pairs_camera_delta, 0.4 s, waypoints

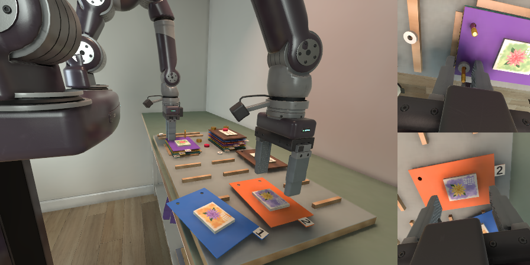R 152 88 365, -2 96 27, 34 26 -91, 75. L -111 14 736, -3 97 26, 33 25 -91, 29. Base. Camera 261, 3 -96 -26

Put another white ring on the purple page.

R: position x=+0 y=+0 z=+0 | L: position x=+1 y=-48 z=-4 rotation rx=+0.0 ry=+0.0 rz=-0.1 | base forward=+0 left=+0 turn_left=+0.0
